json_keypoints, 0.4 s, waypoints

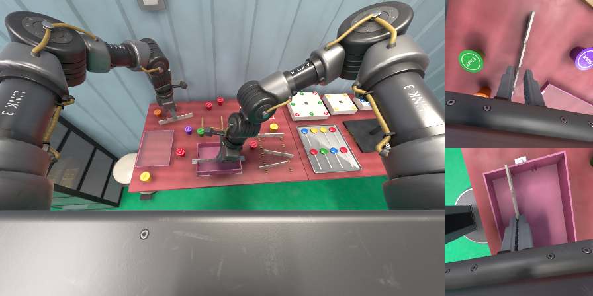R 382 11 66, -3 34 -94, 100 7 0, 2. L 631 236 46, 0 -1 -100, -95 -33 1, 18. Base. Head 0 60. Camera 117 0 597, 50 0 -86, 0 -100 0
{"right": {"points": [385.4, -30.3, 178.2, 371.2, 10.1, 65.6, 393.1, 11.6, 65.5]}, "left": {"points": [631.0, 236.6, 165.6, 612.8, 229.8, 45.7, 648.4, 242.2, 45.5]}, "base": [0.0, 0.0, 0.000], "head": [-0.001, 1.041]}

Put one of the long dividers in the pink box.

{"right": {"points": [385.8, -30.4, 148.5, 372.9, 10.1, 35.9, 392.8, 11.4, 35.8]}, "left": {"points": [630.7, 237.1, 145.7, 613.0, 230.1, 25.8, 648.6, 242.4, 25.7]}}
